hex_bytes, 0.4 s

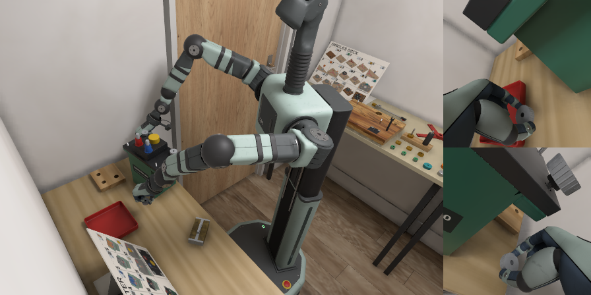R -296 874 1026, 0 100 0, -91 0 -41, 12, tips 13 22 104, 13 56 105, 6 37 55, -8 34 50. L -239 894 721, 0 100 1, 97 0 -25, 12, tips 13 -21 104, 13 -55 105, 6 -36 55, -9 -34 51. Base. Camera 974, 4 65 76, 100 -6 0

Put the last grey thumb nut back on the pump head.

84F8463918047FA50CFFF8008008008008008008008077F38008077ED8D583644D8047EB5D4FFF8008008008008008008007F97F48007F97EE800800800
